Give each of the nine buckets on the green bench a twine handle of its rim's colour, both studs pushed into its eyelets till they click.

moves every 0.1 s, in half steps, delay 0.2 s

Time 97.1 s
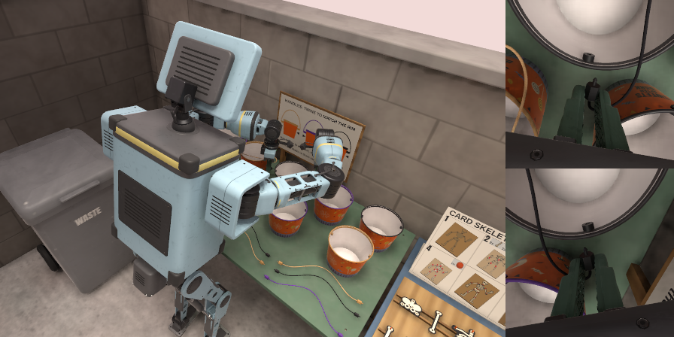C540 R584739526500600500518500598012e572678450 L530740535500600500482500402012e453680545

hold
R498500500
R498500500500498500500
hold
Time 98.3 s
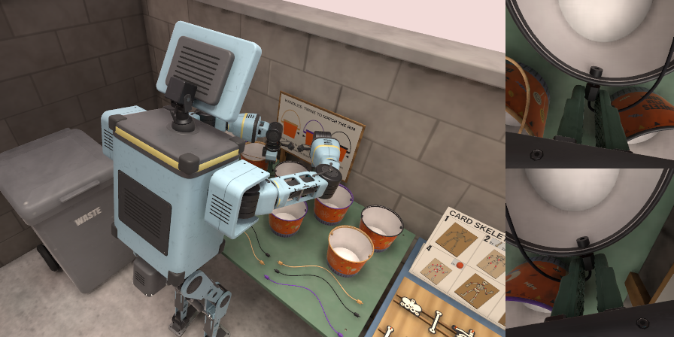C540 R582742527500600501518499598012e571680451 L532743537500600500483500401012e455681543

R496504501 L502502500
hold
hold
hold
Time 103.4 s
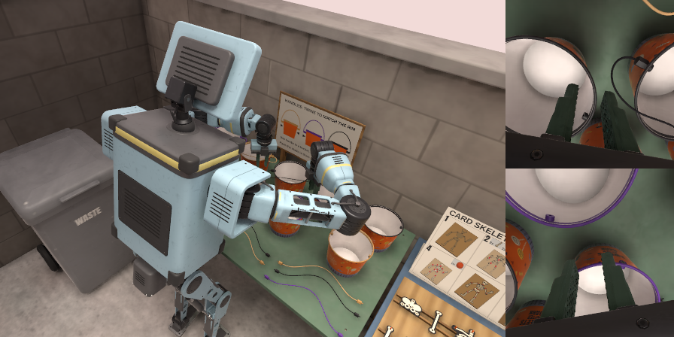C540 R573727484501600500525500403025e583676409 L520728526499600500599501515025e448681549

R491508461500576500500e498494460 L486508490500448500500
R491508461502574500500e498490460 L486510490500448500500
R492508465502568500500e497492464 L486508488500452500500e493510502
R493510469500562502500 L485510486500458500500
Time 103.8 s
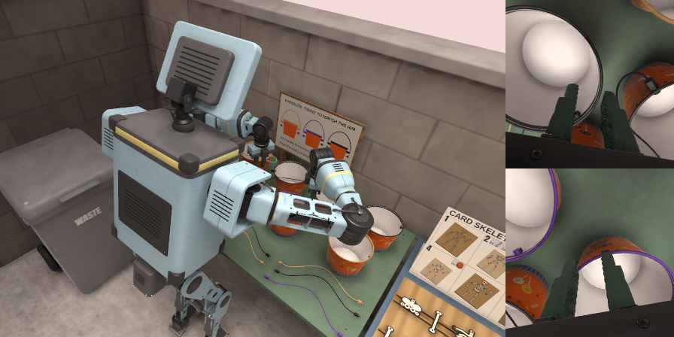C540 R571728474501600500462501407025e582675398 L517729524500600500583500556025e445686550

R496506476500548500500 L486506488500468500500
R496508483500534500500 L488508491500476502500
R498504491500518500500 L495502495
L499502498500496500500
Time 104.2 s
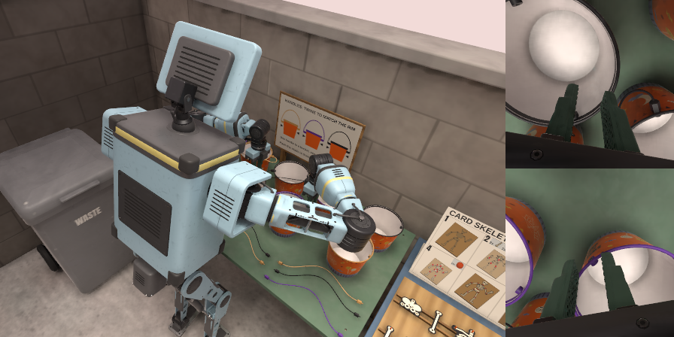C540 R570730469500600500433500426025e582675394 L514731522500600500568500574025e444688550

hold
R500500502500500500500
hold
B499500500
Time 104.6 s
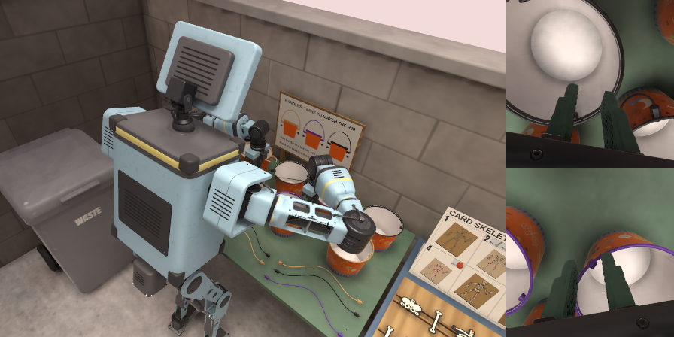C540 R569730469500600500429500429025e581675393 L514731521500600500565500576025e443689550

B493501501
B482504503
B468507505
B456509507
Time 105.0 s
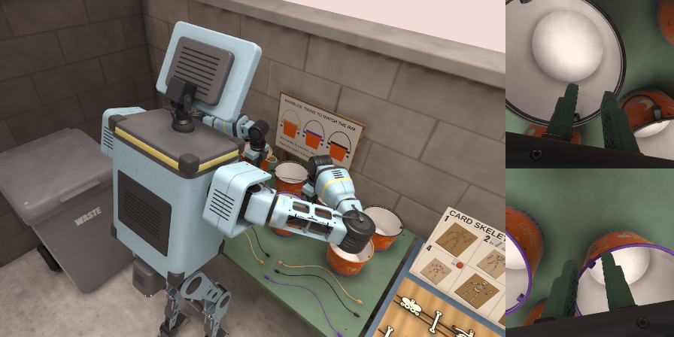C540 R568731468500600499430500429025e579675391 L512732520500600499564501576025e440689547

B447510509
B441511510
R500500498 B439511509
B440511509
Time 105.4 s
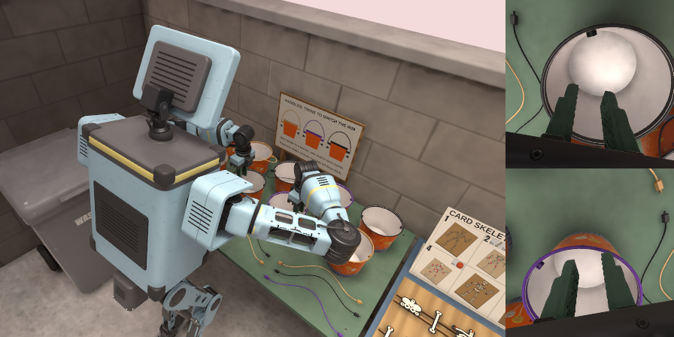C540 R552730457500600500431500427025e569675383 L496731508500600500563500578025e427689537

B444511509
B452509508
B462507506
B473505505
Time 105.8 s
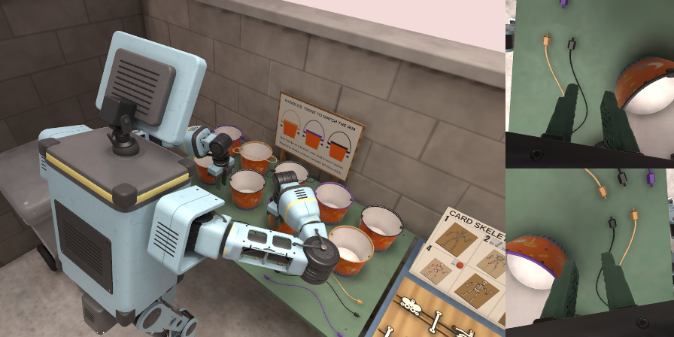C540 R533730441500600500433500426025e551675368 L475731491500600500561500579025e406689518

B486503503
hold
hold
hold
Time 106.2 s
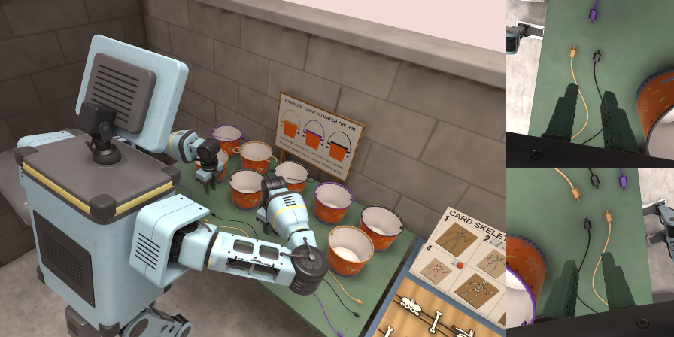C540 R526730435501600500434500425025e543675361 L467731484500600500560500580025e395689508

hold
hold
hold
hold
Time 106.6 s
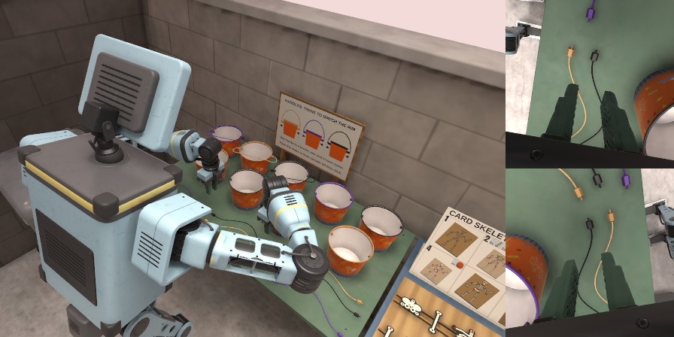C540 R526730436500600500434500425025e543675361 L468731485500600500560500580025e395689509

R502504500 L502504500
R500522500 L502522500
R498546501 L504544501500502500500
R497568503 L507568504
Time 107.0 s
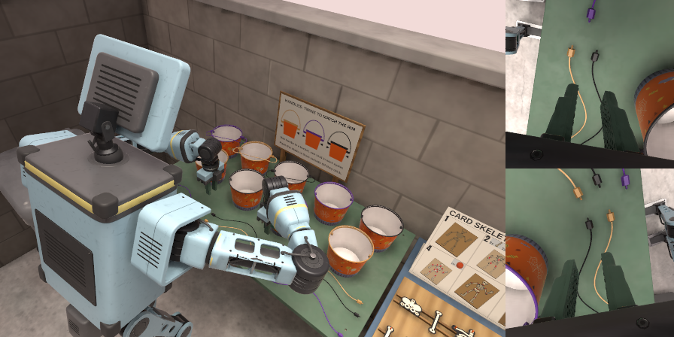C540 R526732436500600500434500425025e543676361 L468733485500600500560500580025e395689508

R499580504 L509582504500502500500
R497586503 L509586504500502500500
R497586503 L507584504e500530484
R498582501 L506582501500502498500e500526485
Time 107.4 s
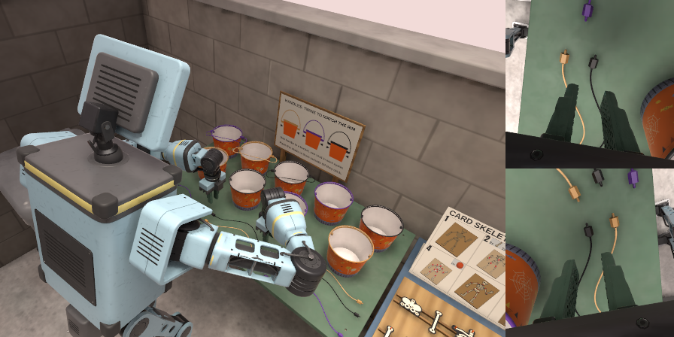C540 R526749437500600500434500425025e542682363 L469750486499600500561501579025e395697505

R500576502 L504574501
R500564500 L502564500
R500550500 L502550500
R500538500 L500538500
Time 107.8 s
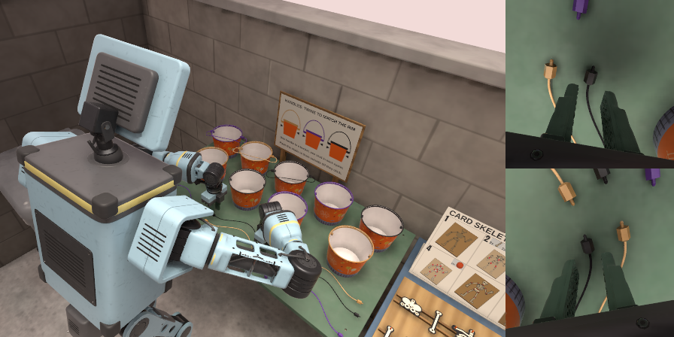C540 R525765437500600500434500425025e540688365 L470766486500600500562500578025e395703502

R500528500 L500528500
R500514500 L500514500
hold
hold
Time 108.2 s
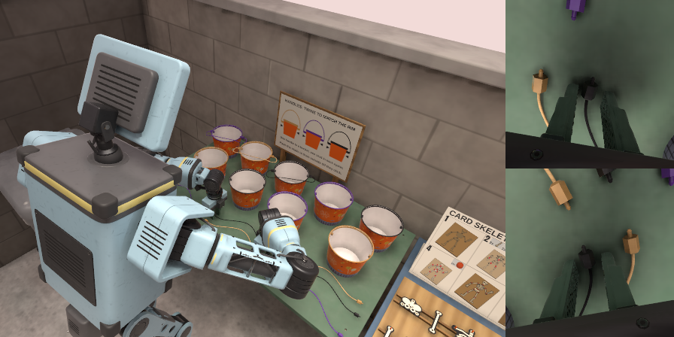C540 R525771437500600500434500425025e540691366 L470772486500600500562500578025e395705500

R502504499500498500500 L498504500500502500500
R502502499500498500475 L496502499500504500475
Re503494503
hold
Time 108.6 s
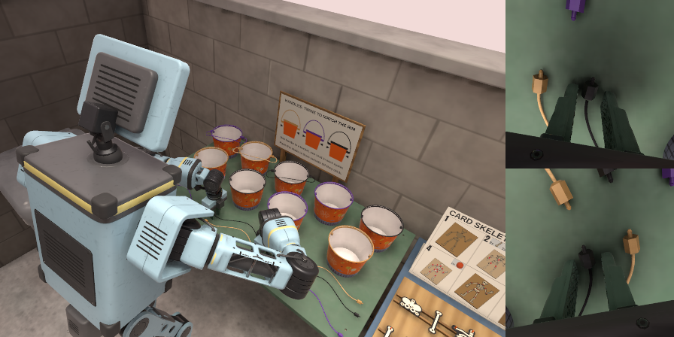C540 R525771437500600500434500425025e540691366 L470772486501600501563499578025e395705500

L500502500
R504500501 L498498500
R504486501 L498486500
R504470501 L500468500
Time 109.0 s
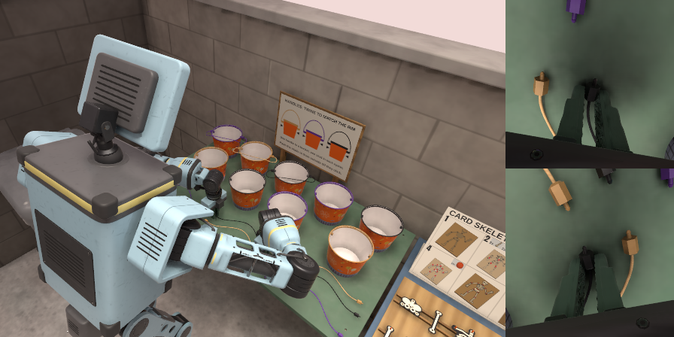C540 R525771437500600500434500424012e540690366 L469772486500600501563499577012e394706500

R500448500500498500500 L502448500500502500500
R498430500500492500500 L500432500500506500500e502466517
R500412502500480500500 L500412500500516500500e505452522
R497398503498466501500 L502398499500526502500e509446523
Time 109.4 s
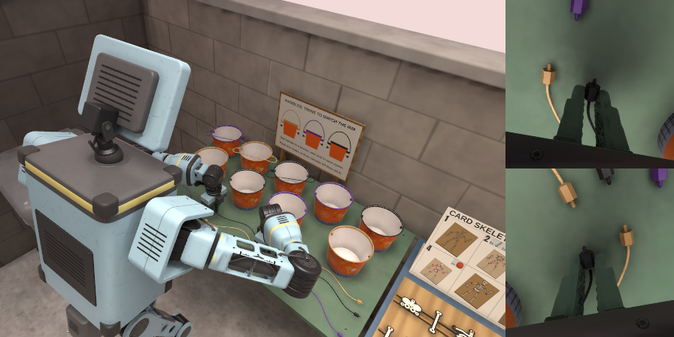C540 R526760437500600500436500423012e541686364 L469761486501600501565499576012e394701503

R495388503498450501500 L503390495500536502500e514444520
R495384505498438500500 L503384495500544502500e516440518
R496386509498430500500 L505384497500550500500e517436515
R496396516498426501500 L504396499500554502500e514440510
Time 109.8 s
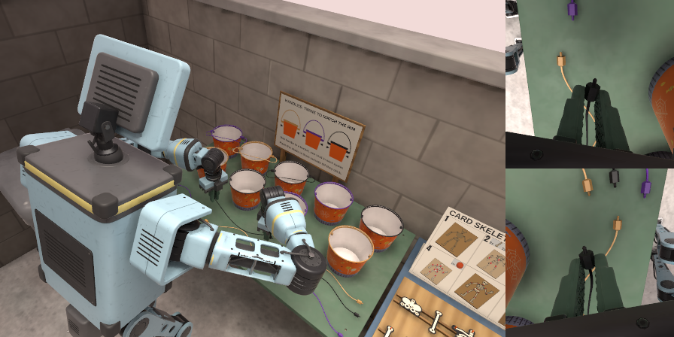C540 R525736438500600500467501405012e543677363 L470737485500600501582499557012e397689508

R498412526498424501500 L506412508500556502500e512436509
R501430535498424500500 L507430514498556501500e506432510
R501448544498424500500 L506448518498554500500e500444508
R504458550500424500500 L505458522500554498500
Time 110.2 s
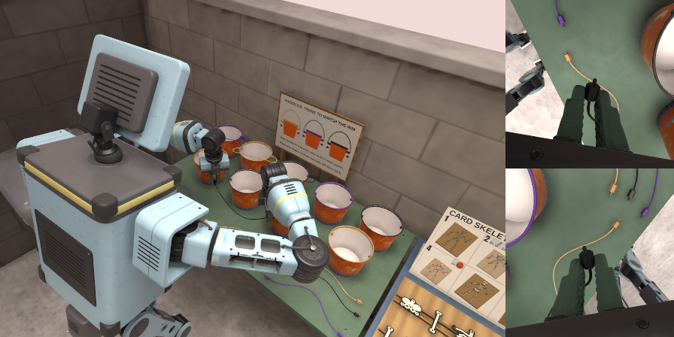C540 R524719442500600500516500401012e544673367 L471720486500600500597500524012e399678509

R504474557498424501500 L503474528500554500500
R507482562498424500500 L505482530500554500500
R508488566500424500500 L506490533500556500500
R508494566500422500500 L506496533500556500500
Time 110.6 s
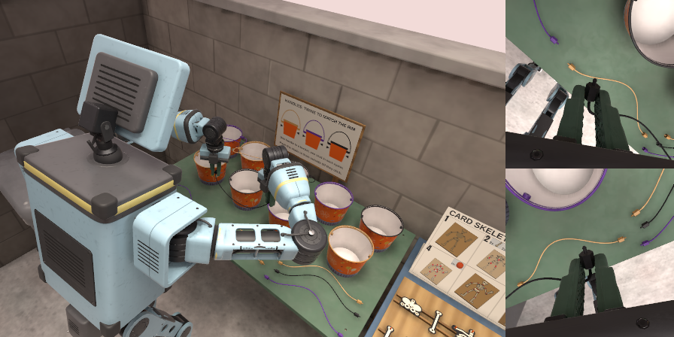C540 R525711453500600499567500426012e544671378 L472711491500600500599500484012e399669511

R506498565500424500500 L506498533500554500500
R506502565500424500500e487492559 L507500531500556500500
R504504565500422498500 L507504531500556498500
R505504563500422498500 L507506529500556498500e500492500
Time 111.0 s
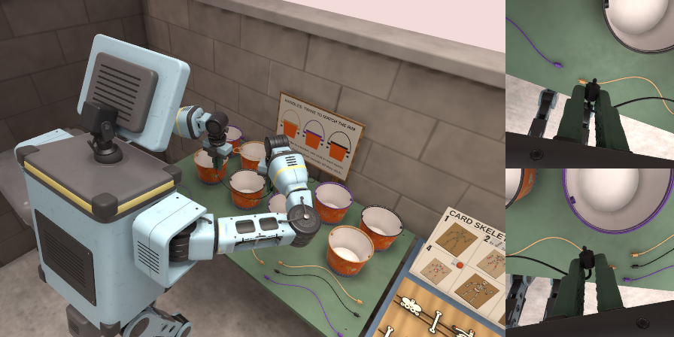C540 R527710469499600499598500481012e541670395 L474710499500600500580500441012e399668511

R503506561500424500500 L508506527500556500500e502490499
R503506561500424500500 L510508525500556500500e505494497
R502514558500422500500 L511514523500554500500
R501510560500422500500 L511510523500554498500
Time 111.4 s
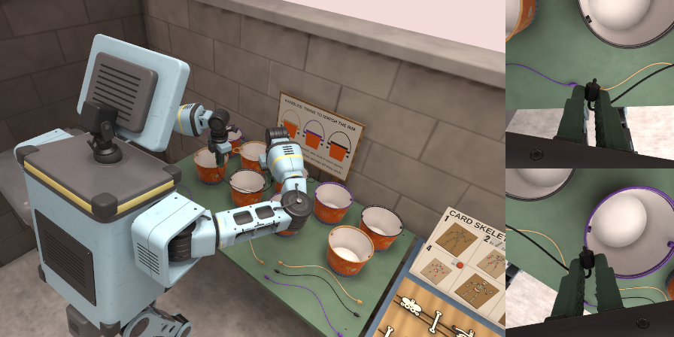C540 R528711483500600499592501538012e537669408 L475712505500600500549500413012e399666511

R500514558500424500500 L509514523500556500500
R499514555500424498500 L509516523500554500500
R500514551500430498500 L510514519500550498500
R501512546500438500500 L510512517500546498500
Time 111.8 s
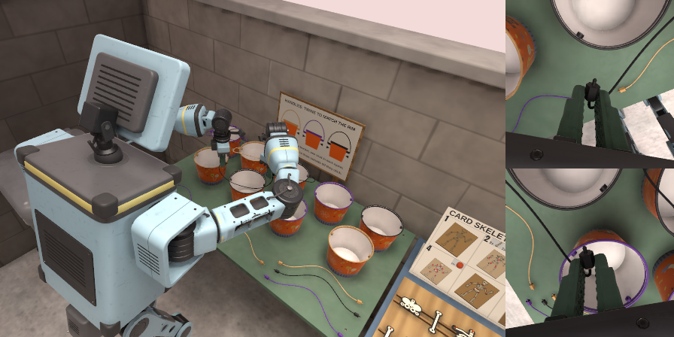C540 R528714495500600500556500583012e531669419 L477715510500600500510500401012e401667510

R501508535500450500500 L507510514500536500500
R500506525500464500500 L504506509500524500500
R499504512500482498500 L503504505500512500500
R499502504500494498500
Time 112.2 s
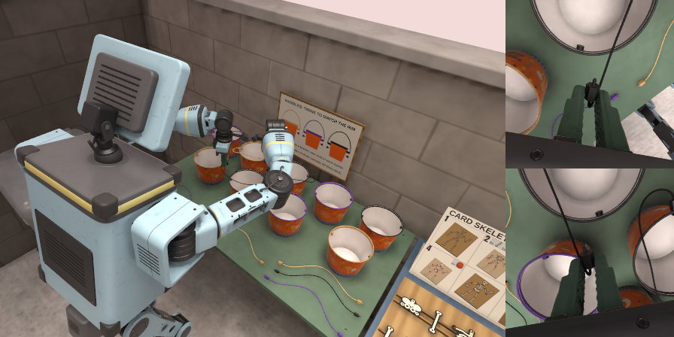C540 R528716503500600500524500597012e526668426 L479717513500600500484500401012e402668509

hold
hold
hold
hold
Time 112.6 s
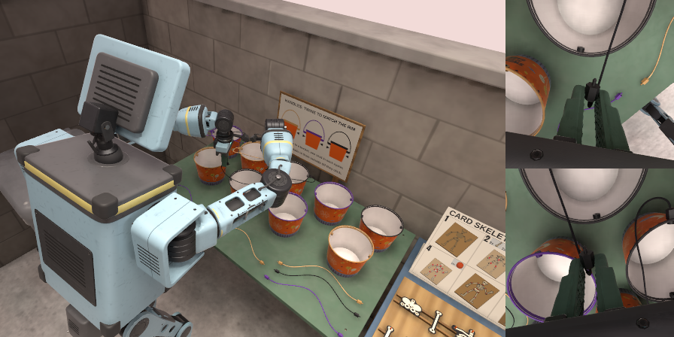C540 R528716504500600500519500598012e524668427 L479717513500600500481500402012e402668509

hold
R506516501 L495514503
R510536502500498502500 L492532506
R513556505e495518503 L489554510e488522505
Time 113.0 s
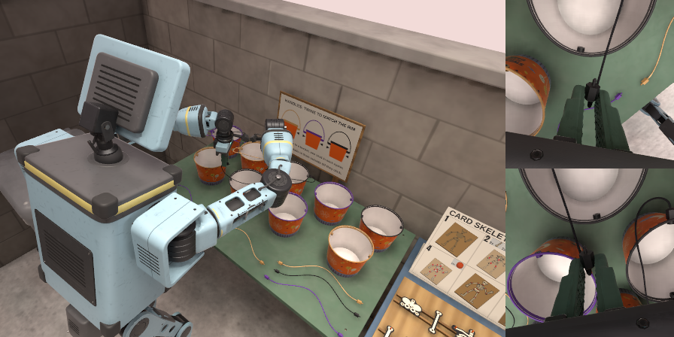C540 R528716504500600500519500598012e524668427 L479717513500600500481500402012e402668509

R516564508 L489562512500498500500
R513568507500498500500 L491566510
R509566506 L496564507
R505554505 L499556504
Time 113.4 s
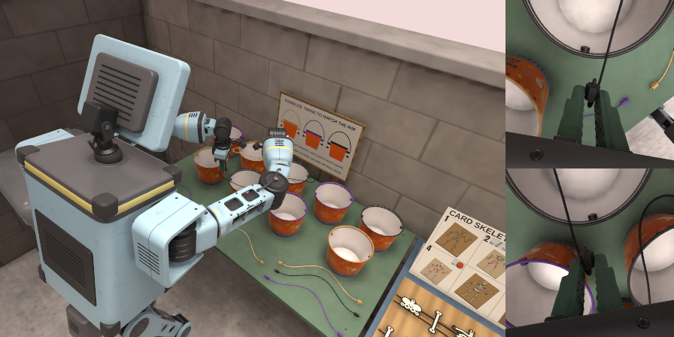C540 R531731505499600499518501598012e522674429 L477731516500600500482500402012e400675510

R501544504 L501546502
R497534503 L504534501
R498524501 L504524501
R500514502 L500514500
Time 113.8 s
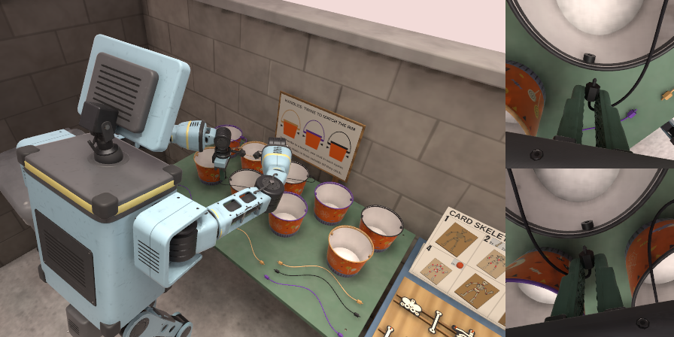C540 R531741506499600500518500598012e519679431 L477741516500600500482500402012e400680508

R500506500 L500504500
hold
hold
R499498506 L503500505500498500500
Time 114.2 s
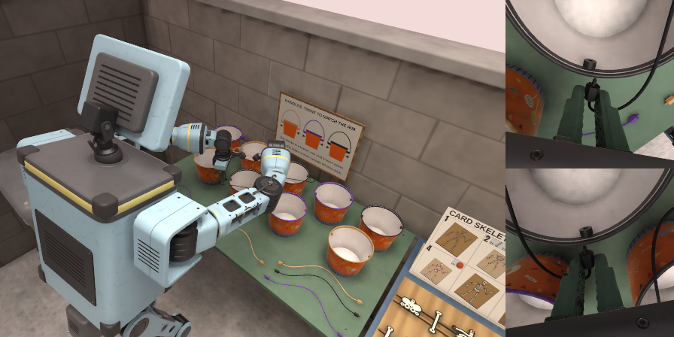C540 R531743507499600500518500598012e519680431 L477743516500600500482500402012e401681508

R495498511500498498500 L508500510
R491498510 L511500507498498500500
R488500505 L512500501
R491502502 L509502498
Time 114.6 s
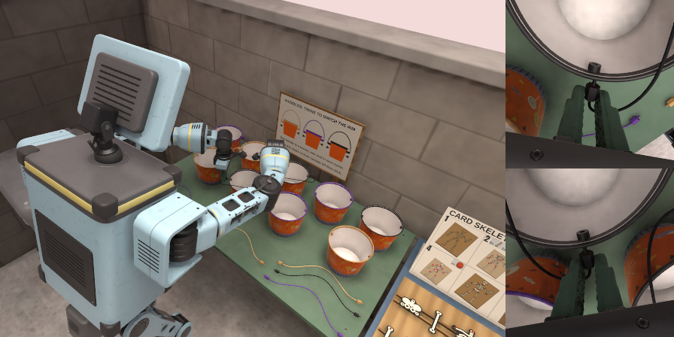C540 R530742508500600500517500599012e517679432 L478743518500600500483500401012e402681507

L504502499
R496504501 L502504500
R496504501 L502504500
hold
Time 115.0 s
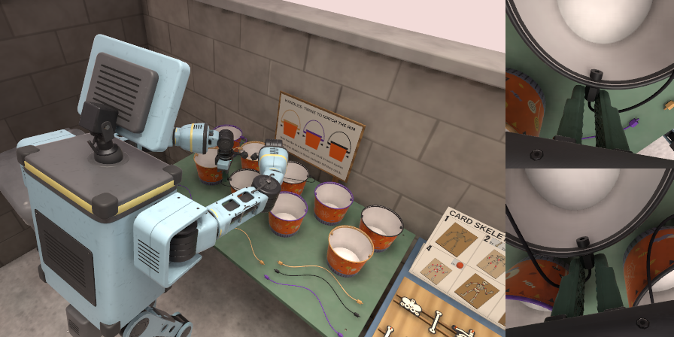C540 R529743508501600500517500599012e517680432 L479744518500600499483499401012e404681506

L502500499
hold
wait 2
R491500502 L509500498
R487500503 L516500496
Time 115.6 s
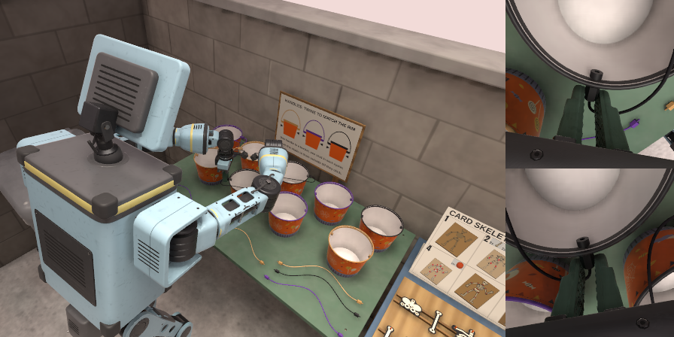C540 R529743508501600500517500599012e517680432 L479744518500600499484499401012e404681505

R483500504 L520500495
R481500503 L520500495
R483500504
R484500504501498502500
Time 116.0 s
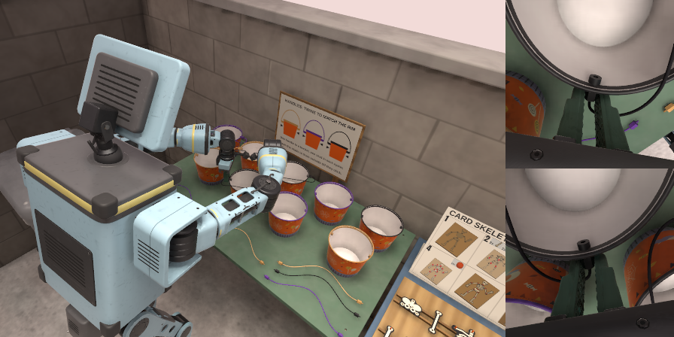C540 R528743508502600500517500599012e517680432 L481744518499600500484499401013e407681503

R491500504 L503500497499500496500
R500500502 L495500497
R502500500 L494500499
hold
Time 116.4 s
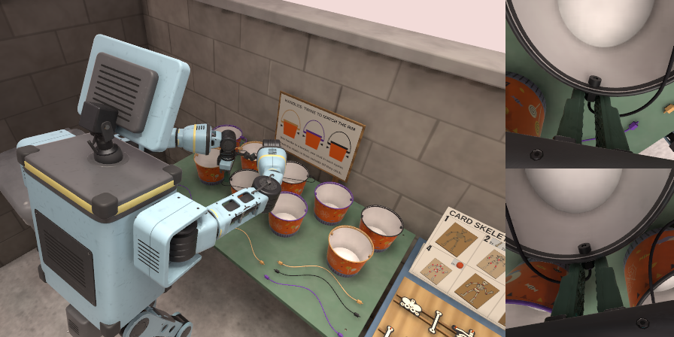C540 R528743508502600500517500599012e518680432 L481744518499600500484499401012e405681504

hold
R504500499500500500514 L496500501500500502514
R504500499500500500513 L496500501500500502513
hold
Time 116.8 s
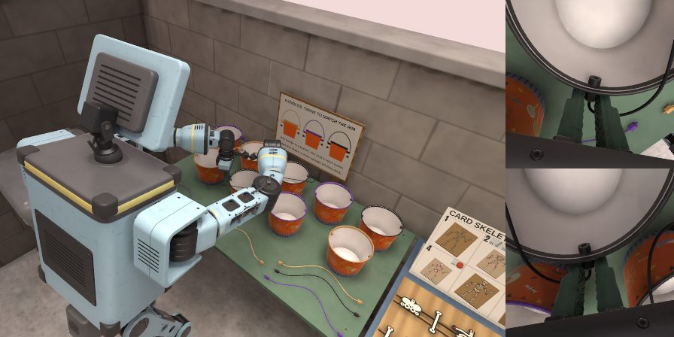C540 R528743508500600500516499599012e518680432 L481744517501600499484499401012e405681505

hold
R500498500 L500498500
R502488500 L500486500
R504474499500502500500 L498474501500498500500e496480509
R502460499500506500500 L496464501500496500500
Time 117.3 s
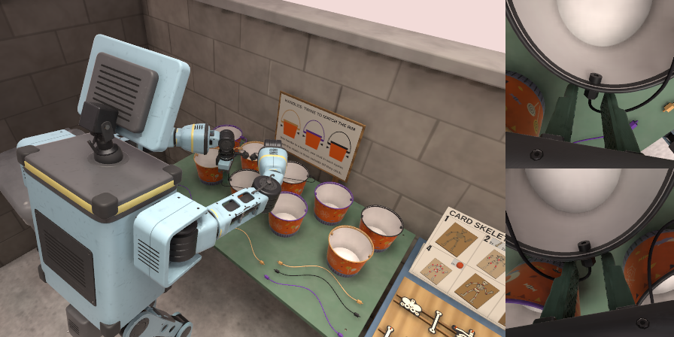C540 R528743508500600500516499599025e518680432 L480743517500600499484499401025e405680505

R500456500500512500500 L498458500500490500500
R500454500500532500500e506472500 L500454500500478500500
R499454496500552500500 L499456498500464502500
R497464479500564500500 L494464490500452502500
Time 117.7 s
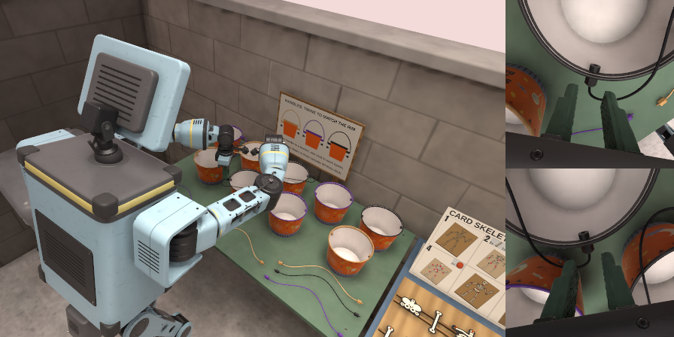C540 R529734508501600501524499597025e520675431 L480735518500600499490499401025e403675507

R497474462502570500500 L490474481500446500500
R497484448502574500500 L488482472502446500500
R494488441502576500500 L487488468501446502500
R492494432500576500500e543506436 L484494465500446502500
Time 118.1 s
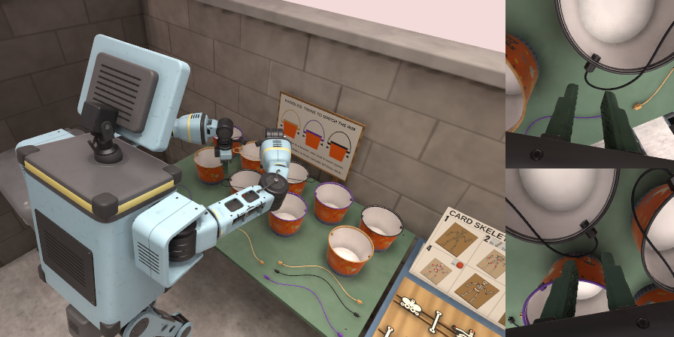C540 R528727504501600500561499579025e524674427 L479728516500600499521499402025e402674508

R491496428500574500500e539504434 L482496465500446500500e483502510
R492498426501574502500e535508433 L483496463500444500500e484502508
R491500428501576502500 L483496463500444500500e488504505
R491504428500576502500 L483502463500446502500
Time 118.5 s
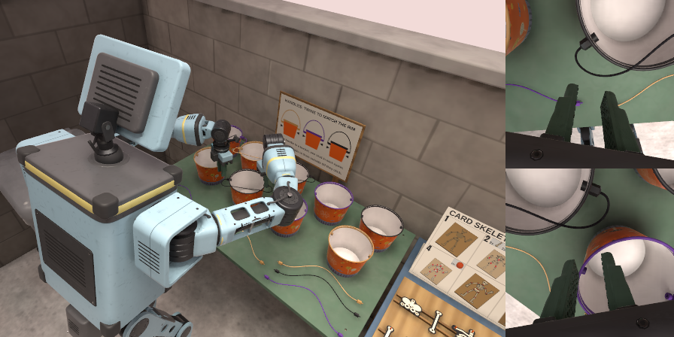C540 R527725488501600500596499528025e535676409 L475726507500600500562500421025e398675511

R493502428500574500500 L484500465500446502500
R493502430502574500500 L484502465500444502500
R493502430501576502500 L484504465500444500500
R494502433500574502500 L485504467500446500500
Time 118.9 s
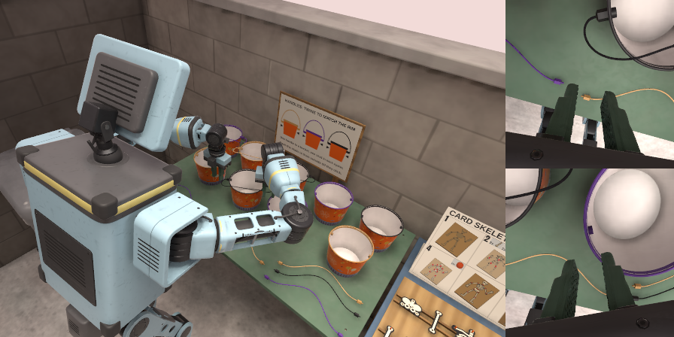C540 R525725472501600500596499472025e540678395 L472726499500600500588500453025e396677512

R494504435500574500500e513498439 L487504470500446500500
R493506436502576500500e511494439 L487504470500446500500e496510501
R493506436501576502500 L487506470500446500500e496508499
R493506436500574502500 L486506472500444500500
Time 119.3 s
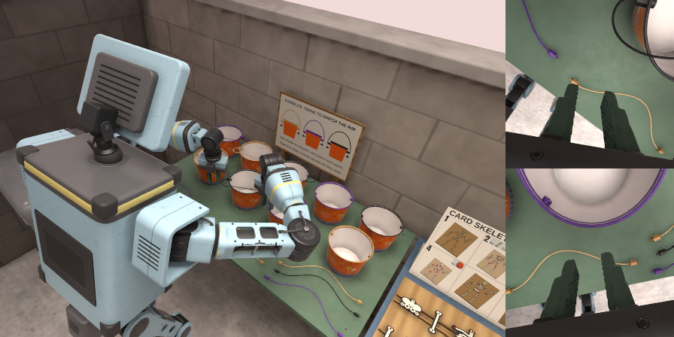C540 R524726457501600500566500425025e543678381 L469727492501600500600499492025e394680512

R493514436500574502500 L486512472500444502500
R492520440500574500500 L486520472500446502500
R494526441500574500500 L487526470500446500500
R496544443500574500500 L487544470500446500500
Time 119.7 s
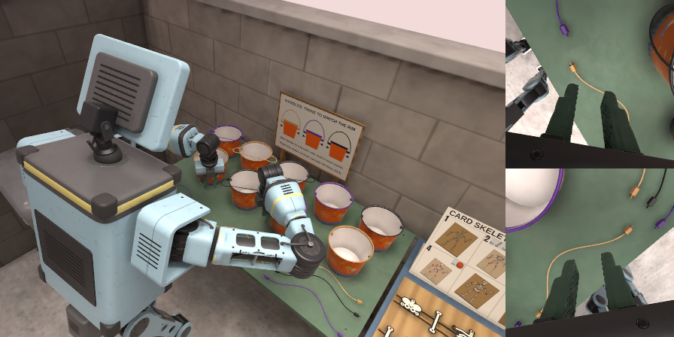C540 R522728445500600500523500403025e543678371 L466728486500600500596500529025e394683511

R495562447502572500500 L486560472500446500500
R496578460502562500500 L490578475500454500500e493548488
R497584470500550500500 L493586480500462500500e491546485
R499574481500536500500 L493574486500474500500
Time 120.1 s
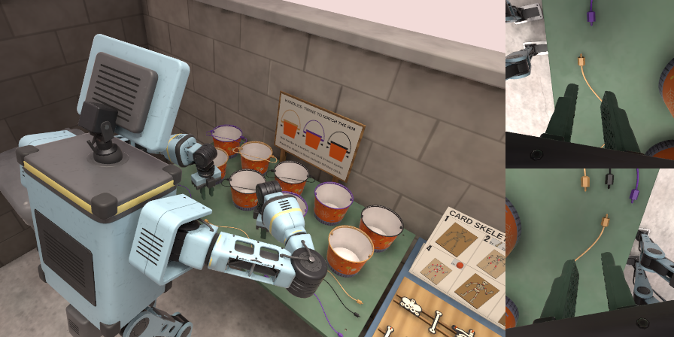C540 R521737433500600500468500405025e542678359 L463738480500600500577500564025e392691509

R500552490500524500500 L496552491500484500500
R500530494500512500500 L497530495500492500500
hold
hold
